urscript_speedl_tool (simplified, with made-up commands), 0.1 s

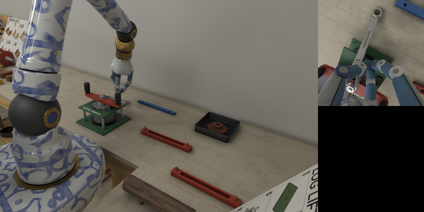R -153 397 912, -17 97 15, 75 23 -63, 0, tips 0 -9 148, 7 3 148, -6 3 148. Base. Camera 517, 1 46 89, 100 -3 0

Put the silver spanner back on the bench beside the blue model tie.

speedl(in_tool([0.000, 0.000, 0.000, 0.00, 0.00, 0.00]), a=5)
rq_move(255)
set_thumb([0.000, -0.002, -0.016])
set_index([-0.019, -0.011, -0.012])
set_middle([0.019, -0.012, -0.012])
set_base([0.000, 0.000, 0.00])
